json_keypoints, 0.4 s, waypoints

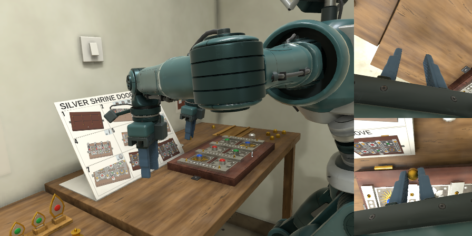R 467 47 85, 17 2 -98, 17 -98 1, 19. L 330 410 113, 0 0 -100, 34 -94 0, 40. Base. Camera -88 834 359, 60 -77 -21, -80 -60 -5
{"right": {"points": [446.6, 43.6, 203.4, 463.8, 65.5, 85.1, 470.5, 27.5, 85.3]}, "left": {"points": [330.2, 410.5, 233.0, 340.5, 382.0, 113.0, 319.8, 438.7, 112.9]}, "base": [0.0, 0.0, 0.000]}

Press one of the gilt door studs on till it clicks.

{"right": {"points": [398.9, 123.0, 202.0, 418.0, 136.3, 83.9, 421.5, 116.5, 83.9]}, "left": {"points": [330.0, 410.6, 233.0, 340.3, 382.0, 113.0, 319.6, 438.7, 112.9]}, "base": [-0.2, 0.1, 0.000]}
